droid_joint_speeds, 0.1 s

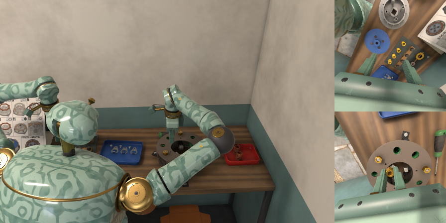R joints 141 48 -109 103 -102 111 -89, 519 -240 158, 0 1 -100, 96 27 0, 18. L joints 138 53 -81 131 -98 127 -12, 358 200 205, 0 0 -100, 77 64 0, 66. Torso joints 169. Base. Camera -513 -494 991, 81 22 -55, 27 -96 2

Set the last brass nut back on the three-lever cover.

[0.26, 0.43, -0.40, -0.28, -0.18, 0.17, -1.99, 1.00, 0.00, 0.00, 0.00, 0.00, 0.00, 0.00, 0.00, 0.40, 0.000, 0.000, 0.000, 0.00]
